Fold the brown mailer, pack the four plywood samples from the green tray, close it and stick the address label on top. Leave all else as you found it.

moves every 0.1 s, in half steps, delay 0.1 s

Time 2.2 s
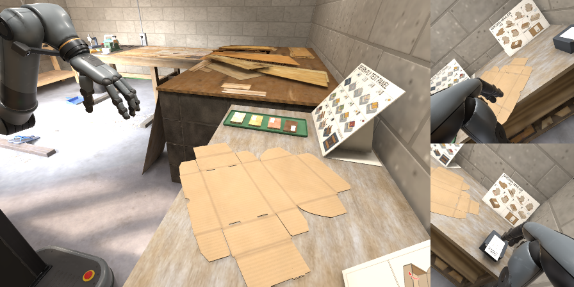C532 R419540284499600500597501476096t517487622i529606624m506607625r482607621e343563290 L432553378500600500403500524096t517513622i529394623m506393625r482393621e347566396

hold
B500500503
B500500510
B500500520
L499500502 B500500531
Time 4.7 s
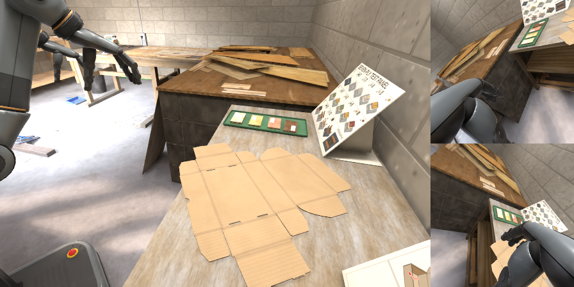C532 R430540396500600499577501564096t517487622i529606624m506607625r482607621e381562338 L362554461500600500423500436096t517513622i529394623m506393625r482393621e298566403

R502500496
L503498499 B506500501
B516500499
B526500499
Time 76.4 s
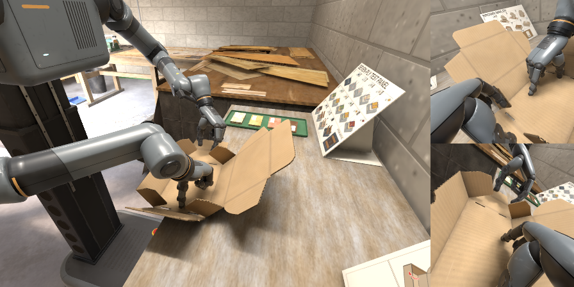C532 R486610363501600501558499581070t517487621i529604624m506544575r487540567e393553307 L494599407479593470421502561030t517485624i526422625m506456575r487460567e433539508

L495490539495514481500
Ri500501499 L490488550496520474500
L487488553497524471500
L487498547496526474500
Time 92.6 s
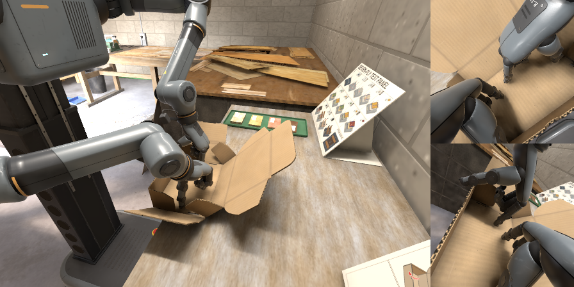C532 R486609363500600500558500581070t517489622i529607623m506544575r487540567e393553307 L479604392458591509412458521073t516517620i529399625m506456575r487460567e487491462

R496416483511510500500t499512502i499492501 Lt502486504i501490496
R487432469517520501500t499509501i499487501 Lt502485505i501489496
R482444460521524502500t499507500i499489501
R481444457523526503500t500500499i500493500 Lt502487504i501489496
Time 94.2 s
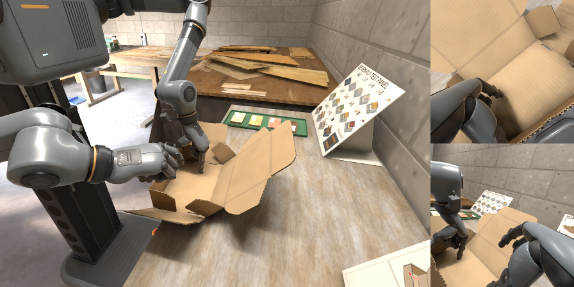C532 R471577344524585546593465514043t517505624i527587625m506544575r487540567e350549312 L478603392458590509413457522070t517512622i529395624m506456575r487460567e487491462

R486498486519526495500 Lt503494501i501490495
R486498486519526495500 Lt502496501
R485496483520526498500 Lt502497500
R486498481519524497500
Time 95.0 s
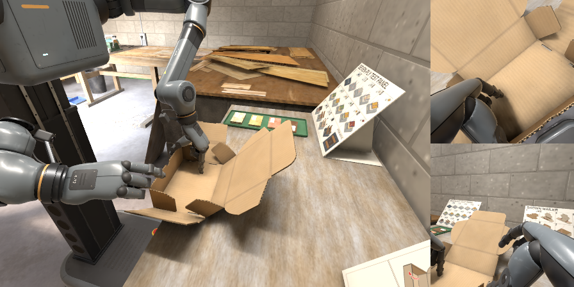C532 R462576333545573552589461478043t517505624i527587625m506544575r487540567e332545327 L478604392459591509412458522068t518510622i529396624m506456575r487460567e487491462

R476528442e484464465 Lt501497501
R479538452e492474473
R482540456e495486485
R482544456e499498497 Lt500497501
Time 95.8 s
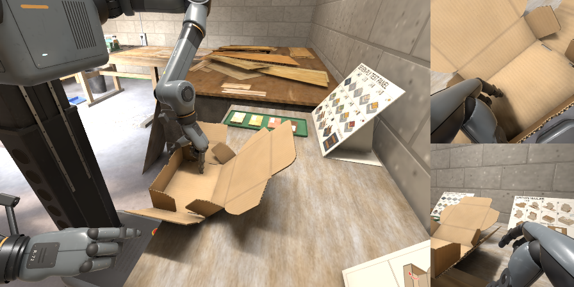C532 R452597314545573551589461477043t517505624i527587625m506544575r487540567e331541321 L478604392459591509412458522069t518511622i529395624m506456575r487460567e487491462

R522492572
R520464571
R519458575497500501500e489504532 Li501495497
R521464580493502501500e493528579 Lt499497500i500496498
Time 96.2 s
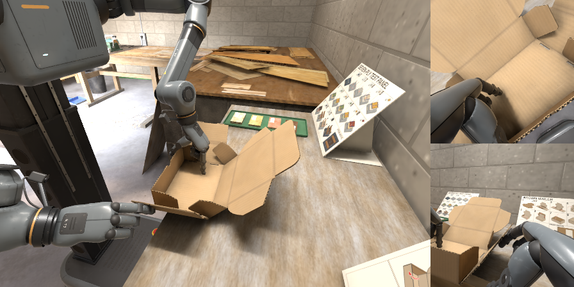C532 R456594329545574550589461478043t517505624i527587625m506544575r487540567e331541323 L479604392459591509412458522071t518510622i530390622m506456575r487460567e487491462

R524474579 Li500497499
R524488573497502501500 L500516506i500498499
R520504560i500501499 Lt499498501i500499500
R518514551 Li500501500
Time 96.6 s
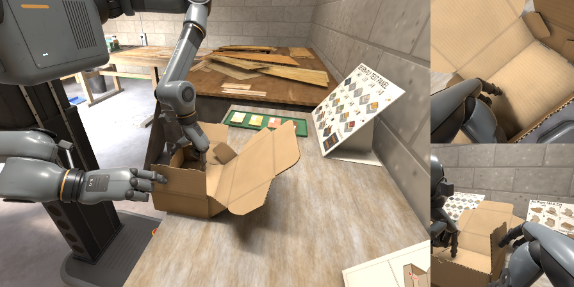C532 R460589346545576547589461478043t517505624i527587625m506544575r487540567e331548340 L479604391460591509411459522069t518509622i530390622m506456575r487460567e487491462

R520520536
R521520522 Lt499497501i500501501
R522518509493502501500 Li500502501
R522516505487506501500
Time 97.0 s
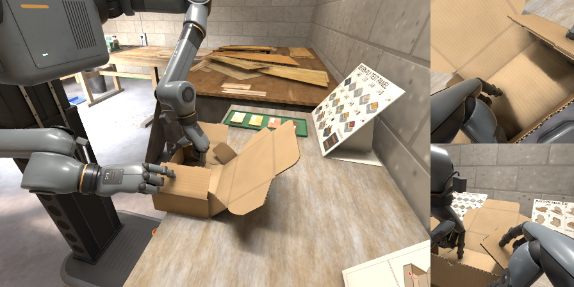C532 R464592352545576547589461477044t517505624i527588624m506544575r487540567e334551348 L479604391460591509411459522072t517512622i529391622m506456575r487460567e487491462

R514514504490504502500e509508519 Li500504502
R506514502e500502494 Lt499496500
R502510501i500499501e499500491 Li500506502
Re500498496 Li499507502
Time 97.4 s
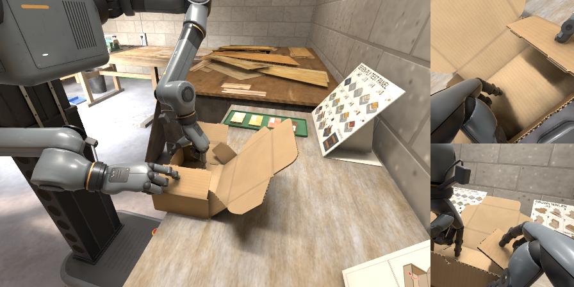C532 R466594353546578542589460477044t517505624i527589624m506544575r487540567e336553352 L479604391460591509411459522070t518510622i529390622m506456575r487460567e487491462

R503508499i500498501 Lt498498501i499507503
Lt499498501i499508503
Li499508503
Ri500498500 Li499509503
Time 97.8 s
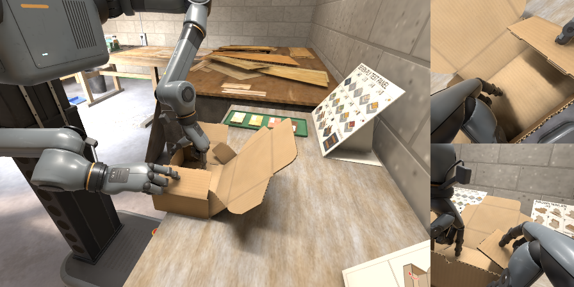C532 R466594353546578542589460477044t517505624i527589625m506544575r487540567e336552351 L479604391460591508411460522071t517511621i529392623m506456575r487460567e487491462

hold
Ri500497500 Li499510503
hold
Li499510503
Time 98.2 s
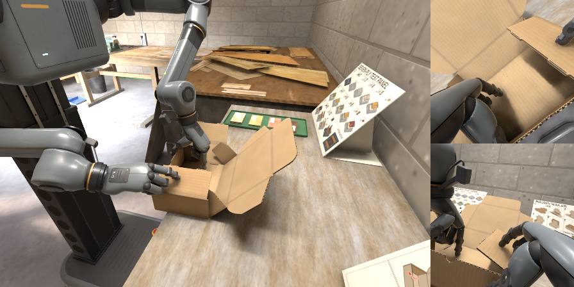C532 R466594353546578542589460477044t517505624i527588625m506544575r487540567e336552351 L479604391460591508411460522070t517510622i529392623m506456575r487460567e487491462

Li499511503
hold
Ri500497500 Lt500497501
Li499512504
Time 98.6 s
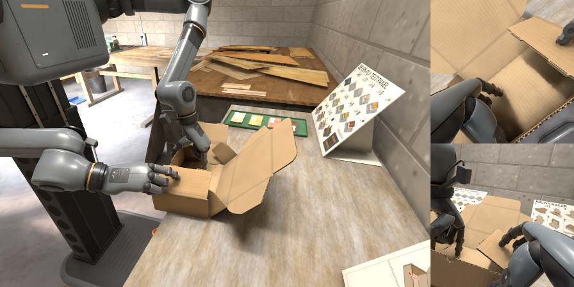C532 R466594353546578542589460477044t517505624i527588625m506544575r487540567e336552351 L480604391460591508411460522069t517510622i529393623m506456575r487460567e487491462

hold
Li499511503
hold
Ri500497501
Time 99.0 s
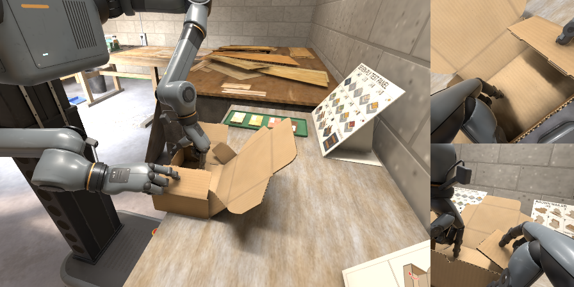C532 R466594353546578542589460477044t517505624i527588625m506544575r487540567e336552351 L479604391460591509411459522067t517511622i528400625m506456575r487460567e487491462

Lt500497500i500502500
Li500498499
Ri500497500 Li501496499
Lt500498501i501494498
Ri500497500 Li501492498
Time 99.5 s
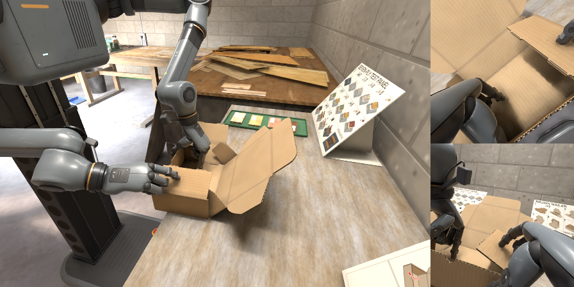C532 R466594353546578542589460477044t517505624i527588625m506544575r487540567e336552351 L479604391459591509412458522062t518509622i528404626m506456575r487460567e487491462

Li501491497
Li501490497
Li501490496
Ri500496500 Lt499499500i501489496
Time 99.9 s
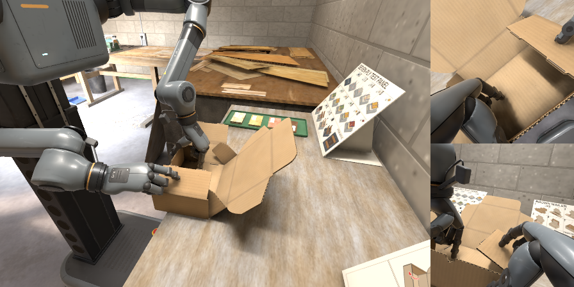C532 R466594353546578542589460477044t517505624i527588625m506544575r487540567e336552351 L479604392460591509412459522064t517509622i528401626m506456575r487460567e487491462

Li501488496
Li501487495
Lt500499500i502486495
Li501485494
Lt500503500i502484494
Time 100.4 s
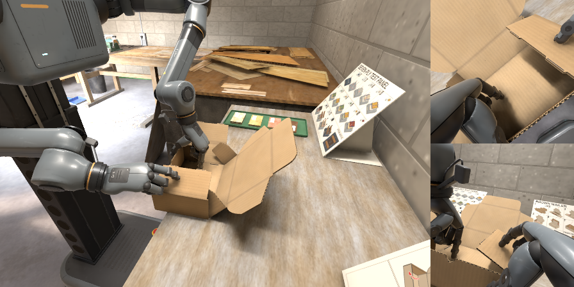C532 R466594353546578542589460477044t517505624i527588625m506544575r487540567e336552351 L478604392460591509412459522063t517508622i528400625m506456575r487460567e487491462

Lt500505500i502484494
Li502483493
Li502483493
Li502483492
L503516503i502482492
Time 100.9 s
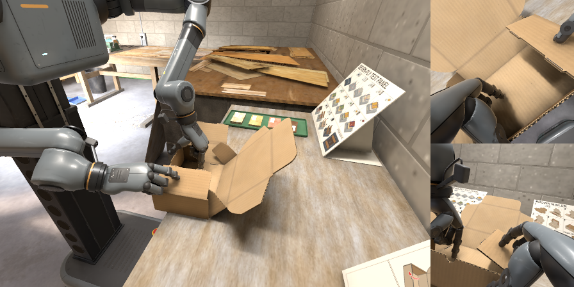C532 R466594353546578542589460477044t517505624i527588625m506544575r487540567e336552351 L478604392460591509412459522069t517513622i529398625m506456575r487460567e487491462

Ri500495500 L494504504503498499500
L482488506499496491500i502484492
L469460507497498486500i501494496
L462434508498500484500i499507504e498466514
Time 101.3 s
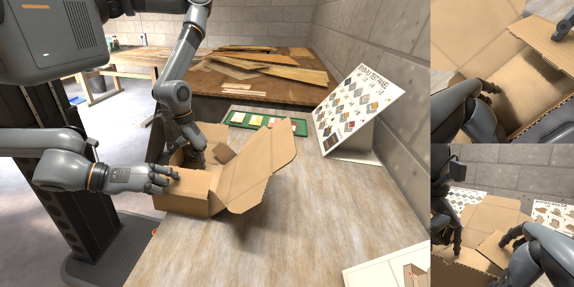C532 R466594353546578542589460477043t517505624i527586625m506544575r487540567e336552351 L477603392463593508410462521077t517513622i530383618m506456575r487460567e487492463

L481414503496500483500i499511505e496448516
Ri500497500 L513408495495502485500t500491502i499512506e492440520
L549420481498514490500t500486502i499514504e489436515
Ri500497500 L577436471500528496500t500483501i499516502e488440508
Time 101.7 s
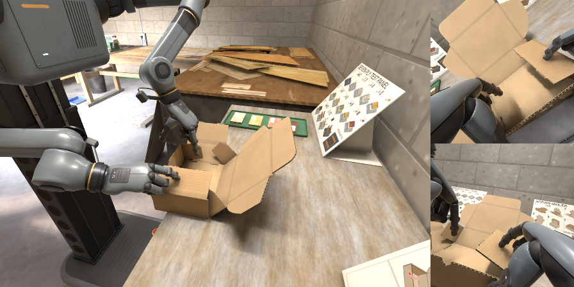C532 R466594353546578542589460477044t517505624i527587625m506544575r487540567e336552351 L474585393475597505406475522071t517511622i529392623m506456575r487460567e486482468

L590444466499534497500t500488500e488446508
Ri500498500 L591444464497534497500t500491500i499507499e488452502
L588444465498534495500i500506499e490456494
L587444467498534495500t500494500i500501500e491462490
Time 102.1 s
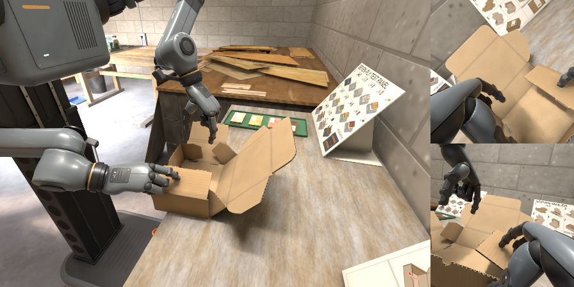C532 R466594353546578542589460477044t517504624i527586625m506544575r487540567e336553351 L490574387479597508411478541046t517495624i528409625m506456575r487460567e483470469

Ri500498500 L587446467498534495500t500490499i499507500m500500498r500500498e492466484
L588448465499530497500t500501500i500503500m500501500r500500499
L580454459500512500500t500497500i500506500
Ri500498500 L569462453500494500500t500505500i500501500m500500501r500500501
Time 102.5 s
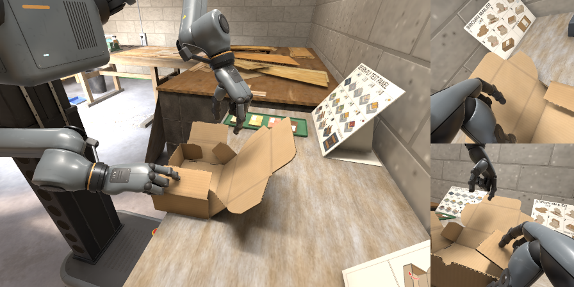C532 R466594353546578542589460477044t517505624i527587625m506544575r487540567e336553351 L509561379485598511424481562035t517487623i527414625m506456574r487460566e481462465

Rt499501499i500499500 L564468451502486501500t500503500
L564468451504486502500
L566466451502486501500e505510437
Rt500501500 L565472453502486501500e503514436
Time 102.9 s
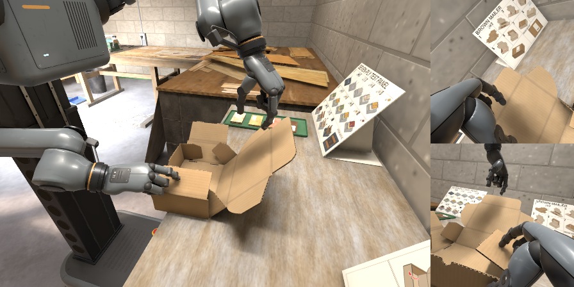C532 R466594353546578542589460477044t517505623i527587625m506544575r487540567e336553351 L525552369484598512422480560037t517490624i527416625m506456575r487460567e483463453

L556496458500490500500
L548526468
Ri500499501 L546538473
L540542476
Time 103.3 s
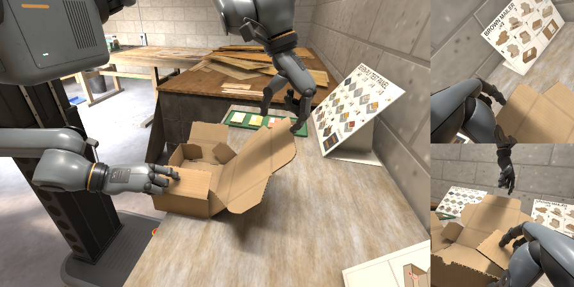C532 R466594353546578542589460477044t517505623i527587625m506544575r487540567e336552351 L539550358481598511418478553038t517491624i527416625m506456575r487460567e484469441

L509552489
Ri500498500 L474556504501502498500
Rt500501501 L447510517498508495500e501462535
L431460525493516491500e494424562
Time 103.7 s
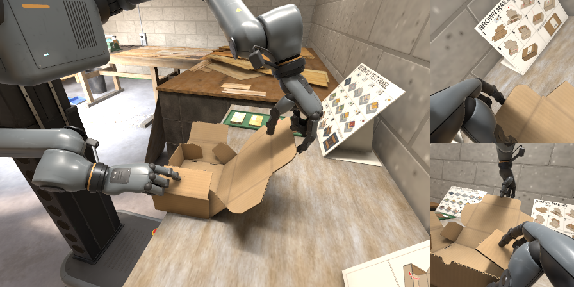C532 R466594353546578542589460477044t517505623i527588625m506544575r487540567e336552351 L541561356482598512418478553038t517491624i527416625m506456575r487460567e484477436

L419440529490522487500e487420577
Rt500501500 L412446530490526487500e484436580
Rt501504500i500495500m500500499r500500499 L410458530489528489500e484454580
Rt500509500i499490500m500500497r500500497 L405468530489530491500e483470582
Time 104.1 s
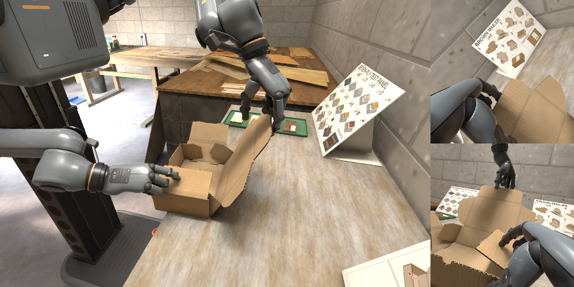C532 R466594353546578542589460478044t517505624i527588625m506544575r487540567e336553351 L524551361492599507426489566038t517491624i527416625m506456575r487460567e482461451

Rt501513500i499486500 L403476531488530493500
Rt500510500i499489500m500500497r500500497 L401484530488528493500
R500502500m500500497r500500497 L401496530486528492500
R502502501497502501500m500500497r500500497 L409502527488528493500
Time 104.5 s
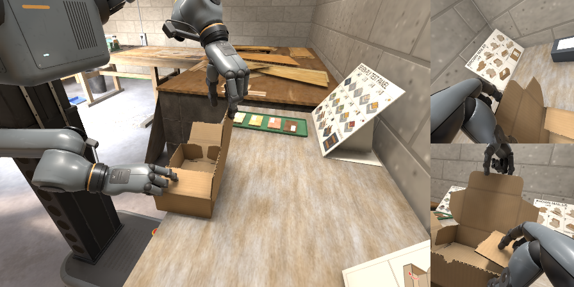C532 R466595353546579542589460478033t517512624i527581625m506544572r487540564e336553351 L504545367501600499441501581038t517491624i527416625m506456575r487460567e479458469

R506508500487504499500t500503499i500497499m500500497r500500497e503502523 L443504517493518497500
R508516501477508499500t501502500m500500497r500501498e507500540
R506520500470512499500t501500500i500499500m500500499e509496567 L496502498
R506518502471514501500i500500501m500500501r500501501e510492580
